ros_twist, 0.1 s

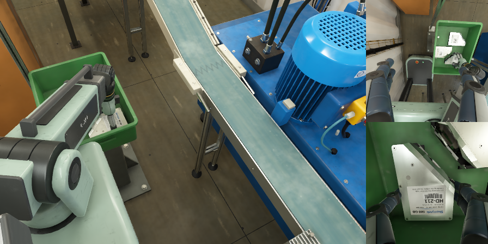R 407 -361 624, -4 10 -99, 100 0 -4, 95, tips 0 -57 146, 12 55 147, -12 56 147. L 532 -96 1065, 0 0 -100, 0 -100 0, 126, tips 0 75 145, 12 -74 147, -12 -74 147. Camera -241 -299 1523, 49 -29 -82, -45 -89 5

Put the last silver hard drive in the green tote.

right_twist: {linear: {x: -0.003, y: 0.001, z: 0.008}, angular: {x: 0.00, y: 0.00, z: 0.00}}
right_gripper: {position: 0.088}
right_thumb: {thumb_x: 0.000, thumb_y: -0.111, thumb_z: -0.010}
right_index: {index_x: 0.000, index_y: 0.090, index_z: -0.010}
right_middle: {middle_x: 0.000, middle_y: 0.090, middle_z: -0.010}
left_twist: {linear: {x: -0.001, y: 0.003, z: 0.001}, angular: {x: 0.00, y: 0.00, z: 0.00}}
left_gripper: {position: 0.126}
left_thumb: {thumb_x: 0.000, thumb_y: 0.000, thumb_z: 0.000}
left_index: {index_x: 0.000, index_y: 0.000, index_z: 0.000}
left_middle: {middle_x: 0.000, middle_y: 0.000, middle_z: 0.000}
